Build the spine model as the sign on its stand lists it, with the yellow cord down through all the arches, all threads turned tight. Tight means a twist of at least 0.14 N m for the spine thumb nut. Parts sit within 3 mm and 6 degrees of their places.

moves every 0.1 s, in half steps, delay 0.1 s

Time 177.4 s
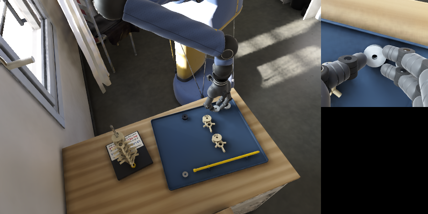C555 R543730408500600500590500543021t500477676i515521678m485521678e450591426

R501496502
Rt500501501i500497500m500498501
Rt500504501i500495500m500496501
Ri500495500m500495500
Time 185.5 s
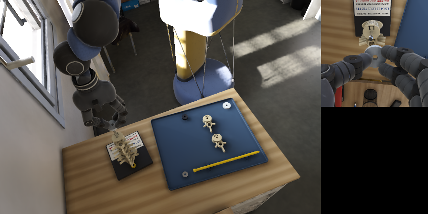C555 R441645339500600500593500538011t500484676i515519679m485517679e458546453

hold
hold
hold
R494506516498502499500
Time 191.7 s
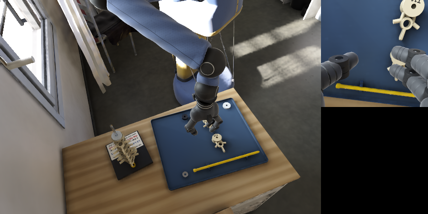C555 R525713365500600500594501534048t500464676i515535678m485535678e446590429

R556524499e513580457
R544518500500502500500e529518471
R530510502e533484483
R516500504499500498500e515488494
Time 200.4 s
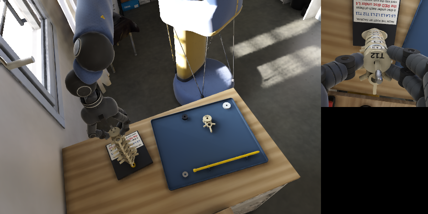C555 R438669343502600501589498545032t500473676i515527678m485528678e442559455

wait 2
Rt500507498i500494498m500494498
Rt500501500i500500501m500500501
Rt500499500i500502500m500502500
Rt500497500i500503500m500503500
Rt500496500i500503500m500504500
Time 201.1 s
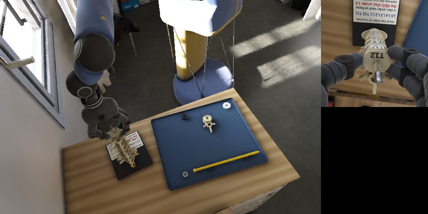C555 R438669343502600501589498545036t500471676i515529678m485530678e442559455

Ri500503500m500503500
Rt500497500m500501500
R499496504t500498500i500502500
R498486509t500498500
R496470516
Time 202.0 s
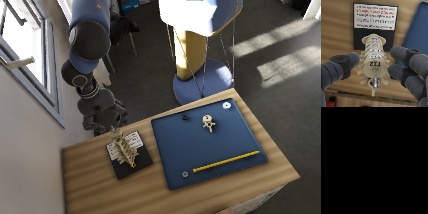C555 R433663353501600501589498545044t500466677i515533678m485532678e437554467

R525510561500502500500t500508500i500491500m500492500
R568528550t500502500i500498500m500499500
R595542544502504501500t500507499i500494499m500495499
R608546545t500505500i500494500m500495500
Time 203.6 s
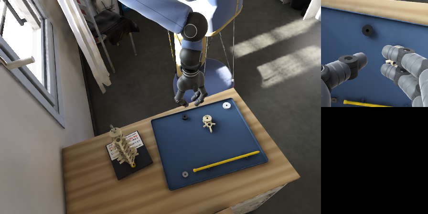C555 R517700395500600500594500535021t500478676i515521678m485521678e431579449

R599542541501504498500
R576530533
R559522527499502498500
R553520525
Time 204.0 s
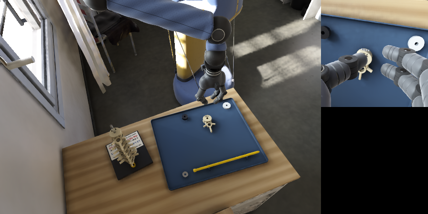C555 R536709403500600500595500532021t500478676i515521678m485521678e438593434

R550520522500502500500e523560454
R542516517e518564460
R536514517e516550469
R533510516499502498500e524506481
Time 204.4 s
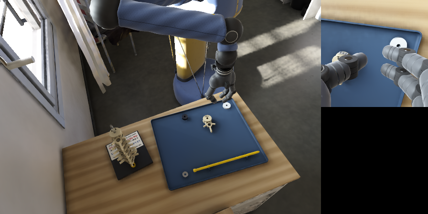C555 R546714407500600500595500531021t500478676i515521678m485521678e444604425

R533510516e534468487
R533510516e540454489
R533512516500500500500e544454488
R531510514e536472488
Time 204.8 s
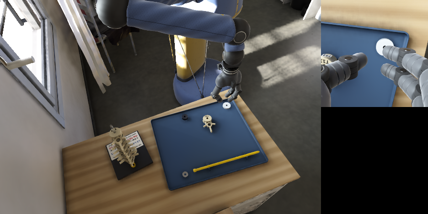C555 R553717410499600500595501530021t500478676i515521678m485521678e455592422

R519504509e512496492
Re493512498
hold
hold
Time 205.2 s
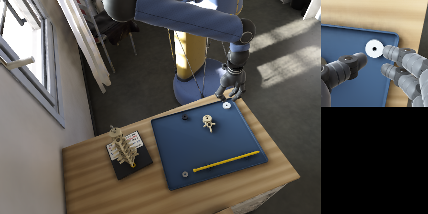C555 R557718412500600500595500530021t500478676i515521678m485521678e457591421

R501510502
R501524502500502500500
R500536500
R501542502
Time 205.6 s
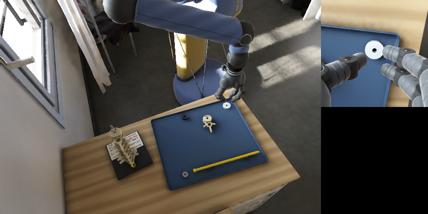C555 R557722411500600500596500529021t500478676i515521678m485521678e459593419

R501536502
R501524502
hold
R499500504
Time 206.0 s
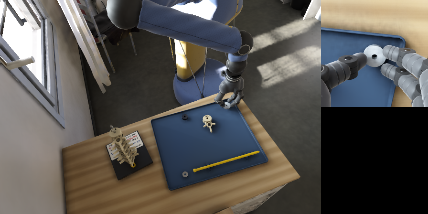C555 R557730411500600500596500529021t500478676i515521678m485521678e460595417

hold
Rt500503500i500496500m500495500
R501496502t500504500i500495500m500494500
Rt500504500m500494500
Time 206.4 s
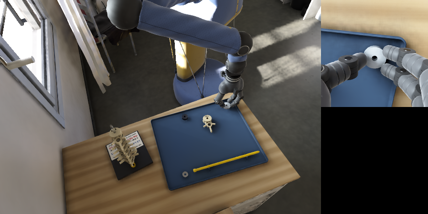C555 R557730412500600500596500529018t500479676i515520678m485519678e460595417

Rt500505500i500495500m500494499
Rt500504500i500500499m500499499
Rt500500499i500499500m500498499
Rt500505498i500495498m500494498
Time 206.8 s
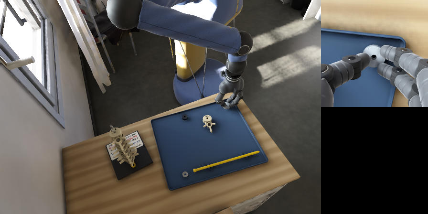C555 R557730411500600500596500529012t500482676i515517678m485516678e460595417

Rt500509496i500491497m500490497
Rt500513495i500489496m500488496
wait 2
R499476502
R496452501
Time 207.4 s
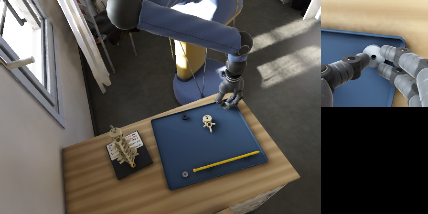C555 R557729412500600500596500529011t500482676i515517678m485515678e459595418

R490438494e457518518
R478434487e450524522
R472434483e460494530
R469442479e475456536
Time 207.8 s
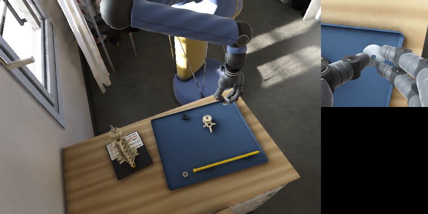C555 R553716409501600500596499529011t500482676i515516678m485515679e450595423

R462454475e481430545
R455460471500502500500e488416553
R452462470500502500500e485428552
R444456462e476452548
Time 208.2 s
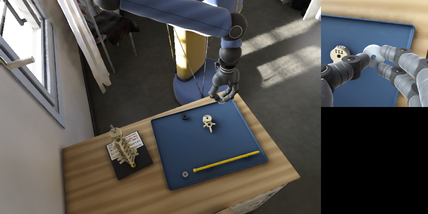C555 R545707403500600500596500528011t500482676i515516678m485515679e447579434

R431448453498502501500e467466553
R420442445e466466557
R411436442501502502500
R408430438501502502500
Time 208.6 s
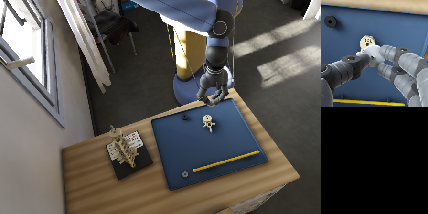C555 R529696392501600500596499528011t500482676i515516678m485515679e439570448

R405430435
R405432435499504502500
R405432435
R407430434e511462524
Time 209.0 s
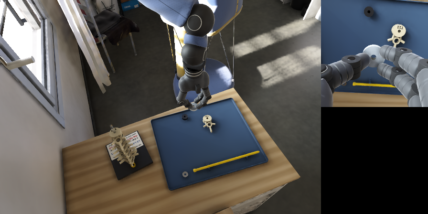C555 R507681377501600501597499525011t500482676i515516678m485515679e437562458

R408430436499502502500e517464518
R406430437e521470509
R405432435499502502500e527474499
R405432435e533474491
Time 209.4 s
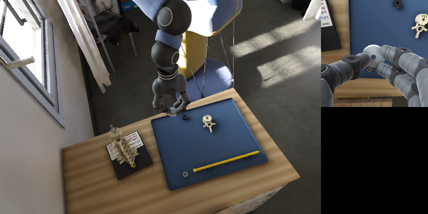C555 R486666362501600500597499524011t500482676i515516678m485515679e441554461

R408432436498502501500e538476481
R406432437498504501500
R400438440
R398450447499502502500e553488460
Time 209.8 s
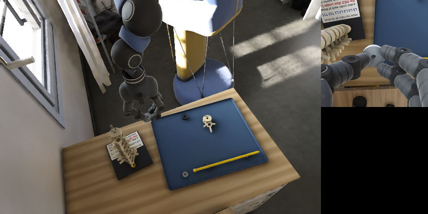C555 R465652347501600500597499522011t500482676i515516678m485515678e449549458

R398466462e554486464
R408478476499502502500e540496470
R430488488e516510475
R456496498
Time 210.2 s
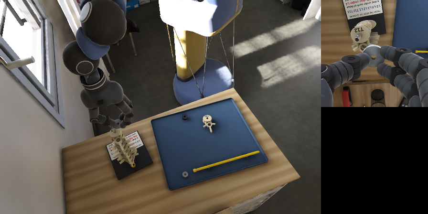C555 R443645339501600501598499521011t500482676i515516678m485515678e457546453

R480498501
hold
hold
hold
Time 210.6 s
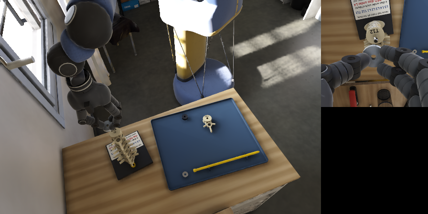C555 R439645339501600500598499521011t500482676i515516678m485515678e457547453

R499506519498500501500
R496516532496500501500
R494520531
R497520519498500499500
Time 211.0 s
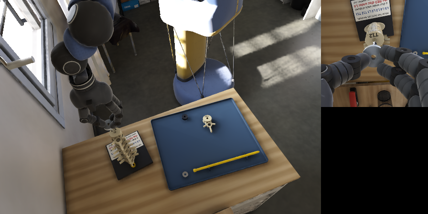C555 R439648342500600498598500521011t500482676i515516678m485515678e451547459

R502518508
R501512504
R501506504
hold
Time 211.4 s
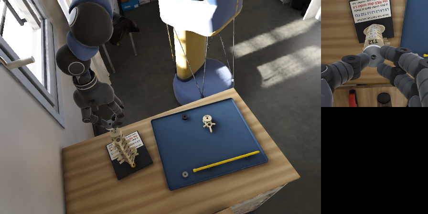C555 R439652344500600498598500521011t500482676i515516678m485515678e448549460

hold
hold
R497504505494500500500
R498512507487500497500
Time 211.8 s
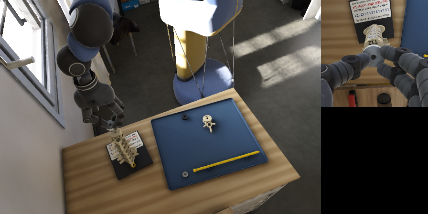C555 R439653344501600496598500521011t500482676i515517678m485515679e446549461

R496516509489500497500
R498516507494500500500
R499510504
R501500504
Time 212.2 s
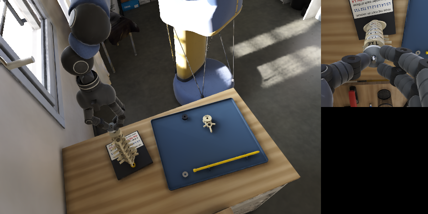C555 R439657344502600490598500521011t500482676i515517678m485515679e439553466

hold
hold
R500510500506502500500
R501524498513502503500
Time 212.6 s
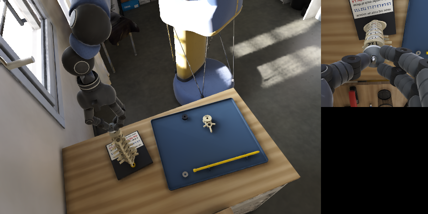C555 R439657344501600492598500521011t500482676i515517678m485515679e440553464

R501528498511500503500
R502522499
R499508502502500499500
hold
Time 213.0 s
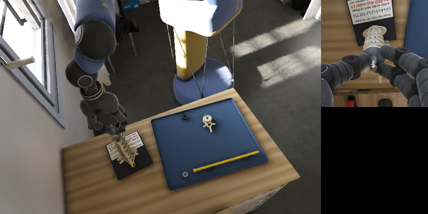C555 R439663344500600498598500521011t500482676i515517678m485515679e443554458

hold
hold
Rt500509496i500493497m500492496
Rt500501499i500499499m500500498
Rt500496500i500504500m500505499
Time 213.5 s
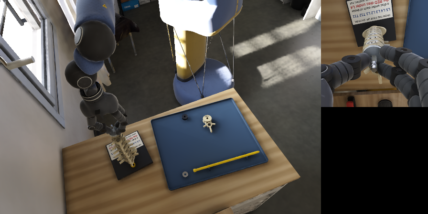C555 R439663343500600498598500521012t500482676i515517678m485516678e444554458

Rt500495500i500505500m500506500
Rt500495501
R500496508t500496500i500504500m500505500
R495490526t500489500i500511500m500511500
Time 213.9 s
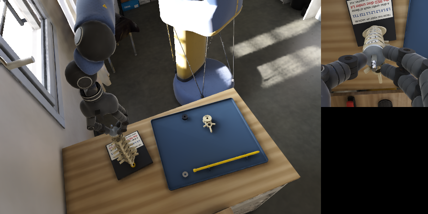C555 R439663344500600498598500521022t500477676i515522678m485522678e444554458

R491484548t500488500i500512500m500512500
R487478572i500510500
R491480586m500505500
R518500574500500500500
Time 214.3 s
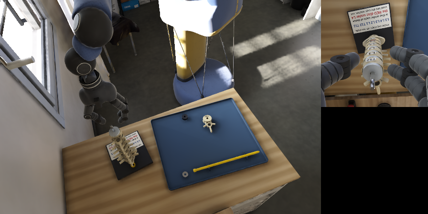C555 R437659358500600497598500521045t500465677i515533678m485533678e437550472

R552526554
R583552539
R601564534
R610568536
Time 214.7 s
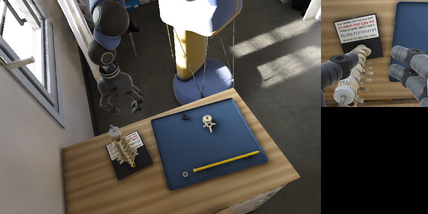C555 R453670367500600498598501521046t500465677i515534678m485534678e431554476

R610566536502502499500
R610566536e495536460
R610566536
R610568536
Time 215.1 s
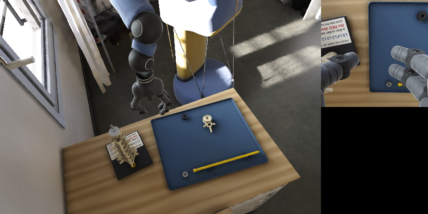C555 R477685375499600498598501520046t500465677i515534678m485534678e429561470

R610568536501500498500
R610568536
R608566537
R608566537
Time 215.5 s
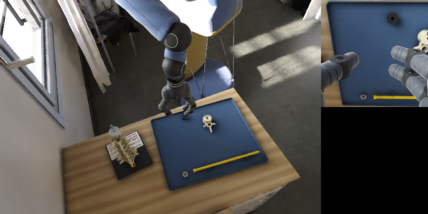C555 R502701382499600499598501519046t500465677i515534678m485534678e431571456

R607566535502500499500
R598562531
R585554528
R562536522499502498500
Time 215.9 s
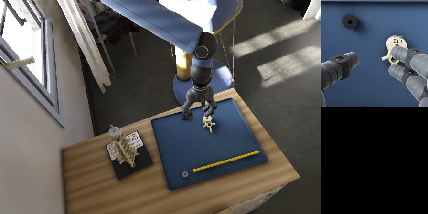C555 R523715389499600500598501519046t500465677i515534678m485534678e436587439

R540520516
R519508509
hold
hold
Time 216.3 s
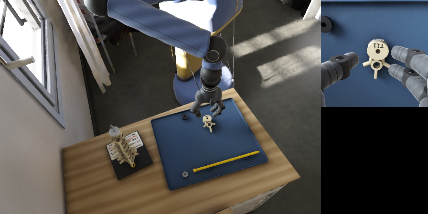C555 R529718391500600500598501519046t500465677i515534678m485534678e438592435

R501496502
R501500502
R501522504
R504542505
R503548503
